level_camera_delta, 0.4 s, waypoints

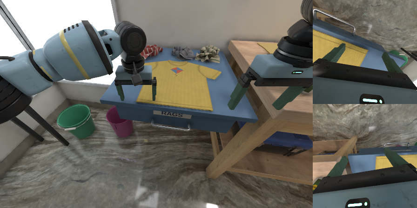R 257 222 221, 0 100 0, -100 0 0, 110. L -70 312 350, 0 100 0, -100 0 0, 110. Base. Head 0 45. Camera 465, 0 71 71, 100 0 0

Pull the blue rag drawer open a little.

R500500500 L500500500 B483507490 E500500
